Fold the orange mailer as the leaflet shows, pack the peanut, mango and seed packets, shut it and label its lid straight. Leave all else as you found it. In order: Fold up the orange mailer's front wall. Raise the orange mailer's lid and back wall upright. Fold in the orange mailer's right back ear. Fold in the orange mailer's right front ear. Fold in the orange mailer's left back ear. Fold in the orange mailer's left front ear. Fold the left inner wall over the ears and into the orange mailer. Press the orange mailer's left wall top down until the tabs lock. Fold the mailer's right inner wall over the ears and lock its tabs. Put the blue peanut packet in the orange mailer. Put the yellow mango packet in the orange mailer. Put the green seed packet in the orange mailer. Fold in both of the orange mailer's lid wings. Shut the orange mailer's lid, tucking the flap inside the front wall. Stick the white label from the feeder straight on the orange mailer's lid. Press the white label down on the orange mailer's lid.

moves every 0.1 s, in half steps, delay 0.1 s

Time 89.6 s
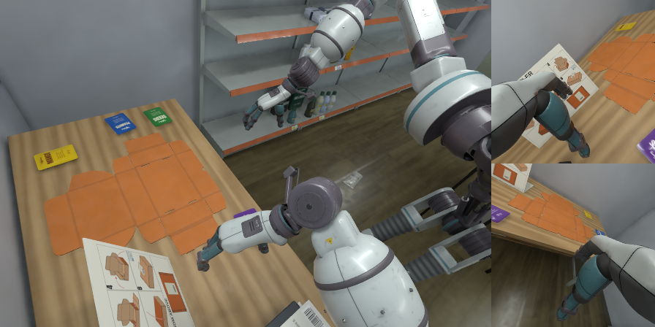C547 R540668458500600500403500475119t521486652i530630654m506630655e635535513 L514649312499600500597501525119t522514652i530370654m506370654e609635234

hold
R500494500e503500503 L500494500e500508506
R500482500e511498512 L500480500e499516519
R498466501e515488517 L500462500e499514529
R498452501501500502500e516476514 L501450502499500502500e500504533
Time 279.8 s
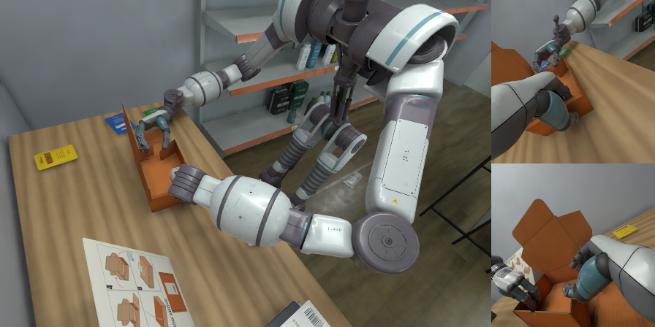C547 R439682423535531412411483458043t527529652i530591654m507592654e521662562 L472689376500600500548500412004t522450651i530426652m506425652e584618309

L495512505488500493500i499509498m500504499
L495514505488502493500
L495518505488502495500
L497518505493500496500
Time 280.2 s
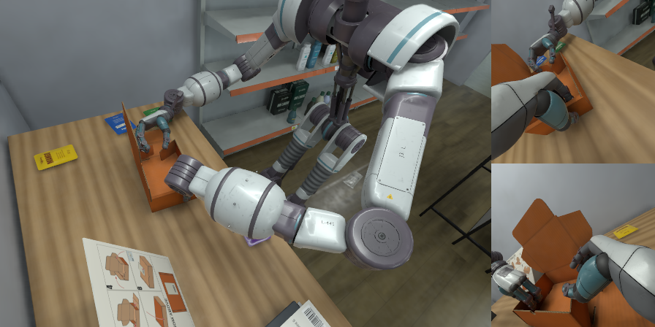C547 R439682423535532412411483458043t527529652i530591654m507592654e521662562 L472689376504600493547492412004t522450651i529426652m506426652e580616309

Lt502479491i500510497
hold
hold
L499514502507500502500
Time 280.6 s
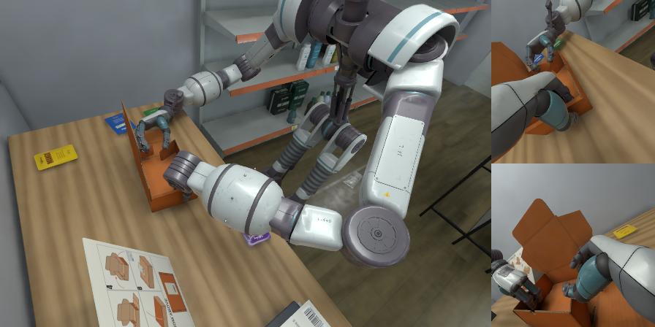C547 R439682423535532412411483458042t527529652i530591654m507592654e521662562 L472689376505599490547488413004t522450651i529426652m506426652e579616310

L500512500514500505500
L501512498517500508500
L501510498517500508500
L502508499517500508500
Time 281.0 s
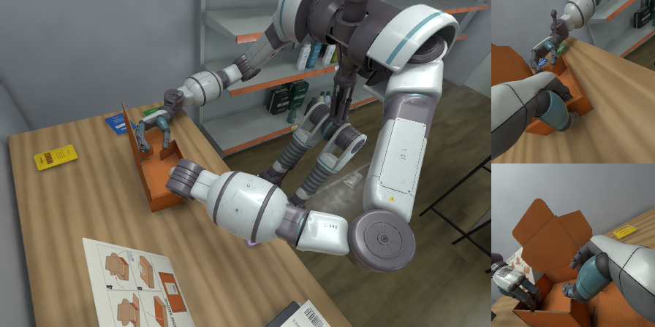C547 R439682423535532412411483458043t527529652i530591654m507592654e521662563 L472689376501600499547499412004t522450651i529426653m506425652e583618309

R500510500 L500506500517500508500
L499504498517500510500
L501502498517500510500
L501500498517500510500t502481493i500511496m500506498
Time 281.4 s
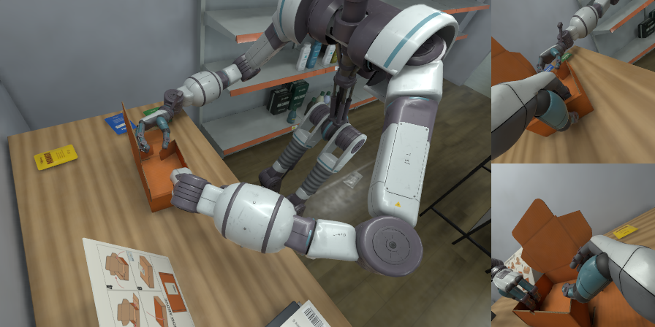C547 R439682423535532412411483458043t527529652i530591654m507592654e521662563 L473689376494599511547512413004t522449651i529425653m506425653e589622309

L499498498517500508500e521512503
L498498499510500506500
L498500501
Li500513495
